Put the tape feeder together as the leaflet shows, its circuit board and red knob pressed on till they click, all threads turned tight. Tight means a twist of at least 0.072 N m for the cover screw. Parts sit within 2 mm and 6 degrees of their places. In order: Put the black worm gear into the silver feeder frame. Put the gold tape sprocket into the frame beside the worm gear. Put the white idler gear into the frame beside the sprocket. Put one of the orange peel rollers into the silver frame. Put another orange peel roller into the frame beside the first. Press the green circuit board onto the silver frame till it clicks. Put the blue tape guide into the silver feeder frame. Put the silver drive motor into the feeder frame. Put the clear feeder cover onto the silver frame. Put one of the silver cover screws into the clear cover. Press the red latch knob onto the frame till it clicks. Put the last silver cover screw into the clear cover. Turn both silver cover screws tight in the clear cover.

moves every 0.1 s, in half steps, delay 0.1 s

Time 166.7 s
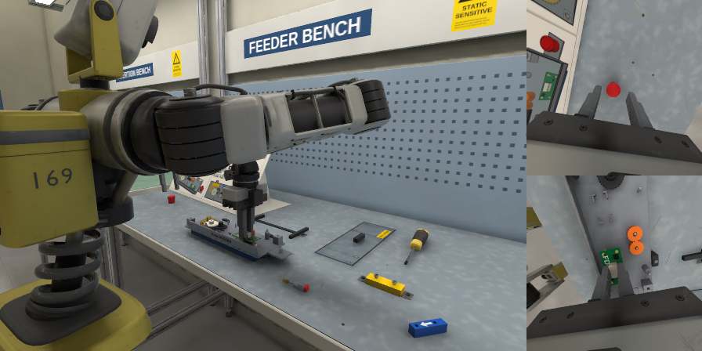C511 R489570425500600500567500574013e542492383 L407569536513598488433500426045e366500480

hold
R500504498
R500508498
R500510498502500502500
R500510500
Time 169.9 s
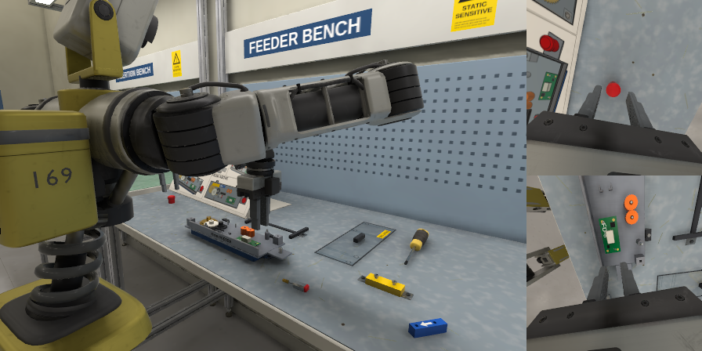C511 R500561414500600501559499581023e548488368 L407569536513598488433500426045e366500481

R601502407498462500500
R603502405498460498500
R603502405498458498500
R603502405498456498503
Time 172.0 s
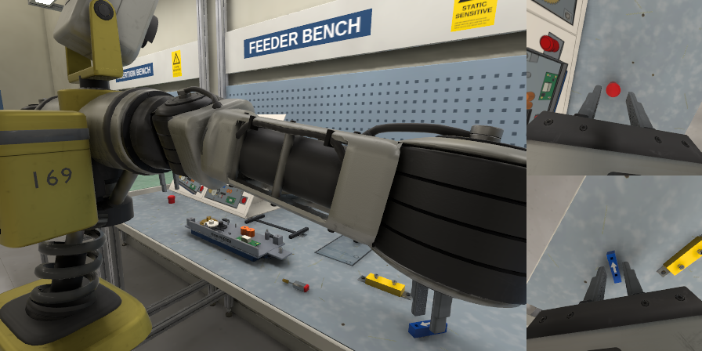C511 R565578354500600500479500598030e529511293 L407569536513598488433500426045e366500481

R500506502500500500473
hold
hold
hold
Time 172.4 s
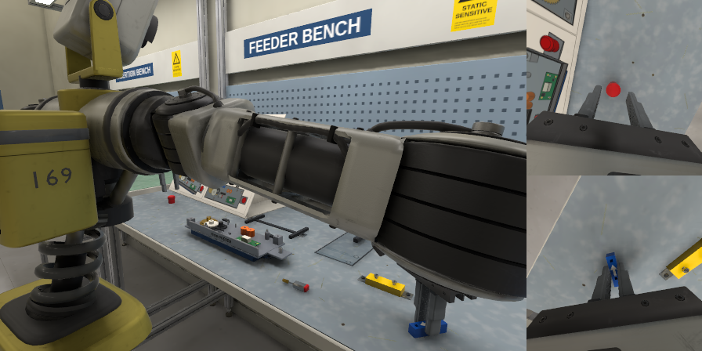C511 R565580354500600500479500598013e529510293 L407569536513598488433500426045e366500480

R500498500
R500474500
R498444502500502500500e492506492
R485416516500506500500e498510500
R469406537500512500500
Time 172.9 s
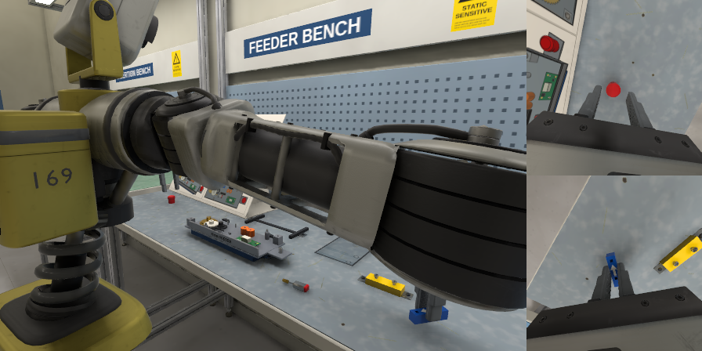C511 R564572355500600500480500598013e528511293 L407569536513598488433500426045e366501481

R446430564498518500500
R425464586498522502500
R415488597500524502500
R413498601502526500500
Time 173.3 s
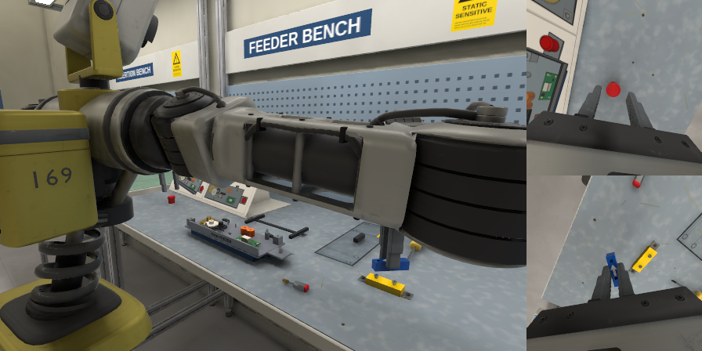C511 R552559370500600499494501600013e534508298 L407569536513599488433500426045e366500481

R411500601502526500500
R411502601502528502500
R411502601502530502500e546448625
R411500601502530502500
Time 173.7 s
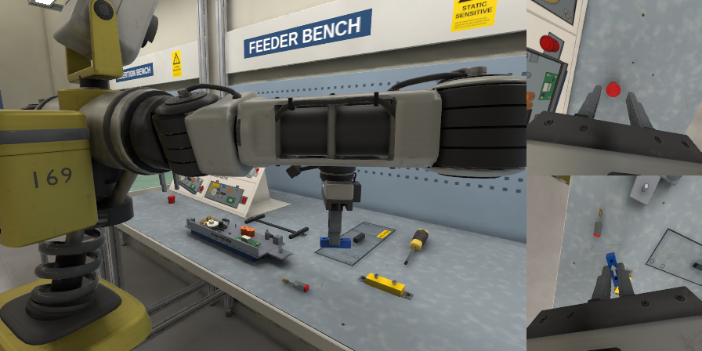C511 R532559392500600500515500599013e547499318 L407569536513599488433500426045e366500481

R411498603502532500500
R409502603500532502500
R411502603502530502500e485472651
R411502601502530502500e470476641
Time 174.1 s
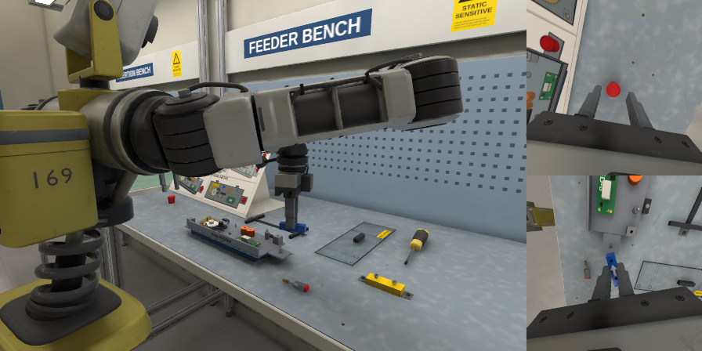C511 R513559414500600499538501593013e551489350 L407569536513599488433500426045e366500480

R411500601502528502500
R411500603502526502500
R411500603502524500500
R413504601502522500500
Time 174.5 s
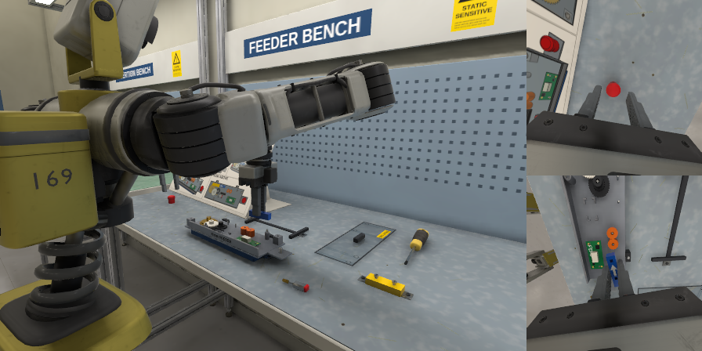C511 R494559435500600499556501583013e542486380 L407569536513599488433500426045e366501480

R417518597502520500500
R427536586502516502500e425524584
R454550555502510502500
R481552525
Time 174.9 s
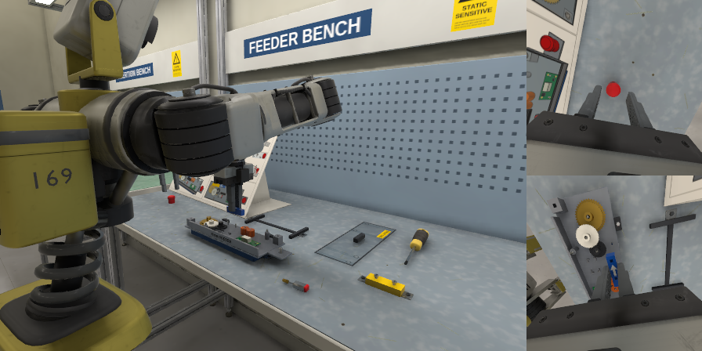C511 R477564454500600499566501575013e526489402 L407569536513599488433500426045e366500480

R496534508
hold
R500502502
hold
hold
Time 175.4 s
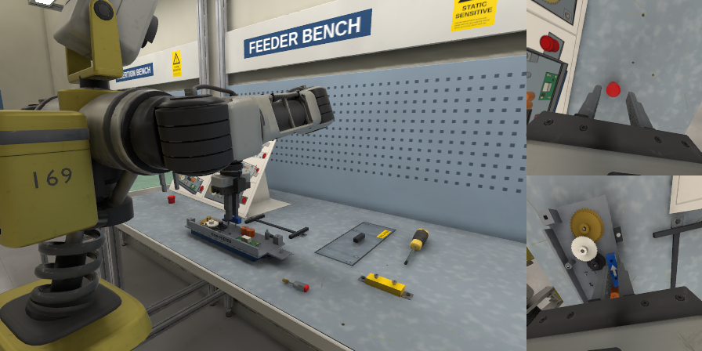C511 R476570456500600500567500574013e523493405 L407569536513598488433500426045e366500480

R502502500
R502506498500500498500
R500510498
R498512500
R500512500
